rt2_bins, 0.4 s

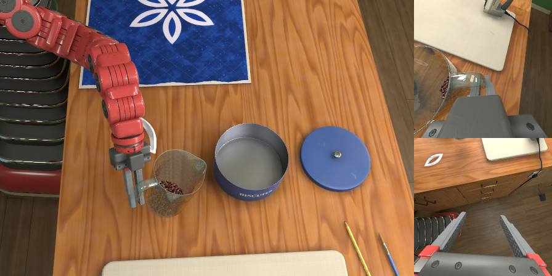R 634 72 293, 10 42 -90, 98 -22 0, 80. L 624 540 168, 60 11 -79, 46 -86 22, 10. Camera 996 654 1196, -47 4 -88, -3 100 6

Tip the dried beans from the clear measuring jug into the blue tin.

0 128 128 128 128 128 128 0 146 181 142 104 113 181 255
